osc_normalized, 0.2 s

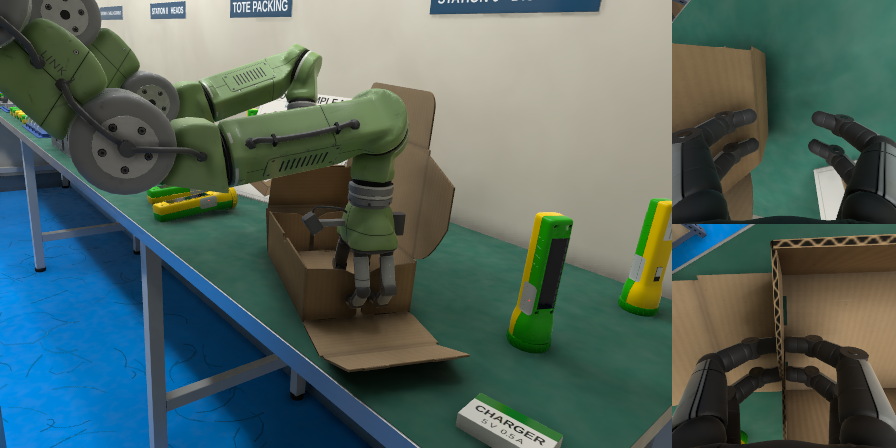R 479 -126 24, 0 -1 -100, 0 100 -1, 0, tips 18 -8 129, 18 6 129, -18 7 130, -18 -7 130. L 480 209 95, 0 -35 -94, 0 94 -35, 57, tips 18 36 136, 18 -37 137, -18 -36 137, -18 37 137. Base. Camera 222 -737 355, 31 90 -31, 95 -30 7

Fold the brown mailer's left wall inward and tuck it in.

[0.000, 0.000, 0.000, 0.000, 0.000, 0.000, 1.00, 0.000, 0.000, 0.000, 0.000, 0.000, 0.000, 0.000, 0.000, 0.000, 0.000, 0.000, 0.000, 0.000, -0.163, -0.059, -0.166, 0.003, -0.001, 0.09, 0.000, 0.000, 0.000, 0.000, 0.000, 0.000, 0.000, 0.001, -0.006, 0.000, 0.000, 0.000, 0.000, 0.000, 0.000]
